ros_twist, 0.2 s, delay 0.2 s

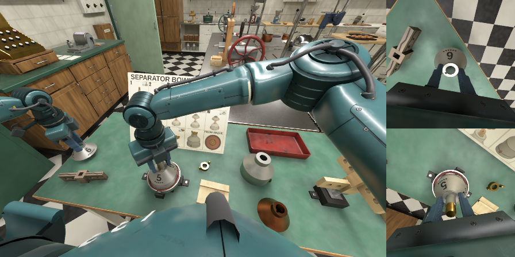R 313 146 985, 0 0 -100, 66 -75 0, 37. L 374 513 943, 2 -1 -100, 78 63 1, 37. Base. Camera 111 13 1355, 71 11 -69, 15 -99 0

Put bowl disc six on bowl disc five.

right_twist: {linear: {x: 0.000, y: 0.000, z: -0.002}, angular: {x: 0.00, y: 0.00, z: 0.00}}
right_gripper: {position: 0.027}
left_twist: {linear: {x: 0.000, y: 0.000, z: 0.204}, angular: {x: 0.00, y: 0.00, z: 0.00}}
left_gripper: {position: 0.027}
cmd_vel: {linear: {x: 0.000, y: 0.000}, angular: {z: 0.00}}
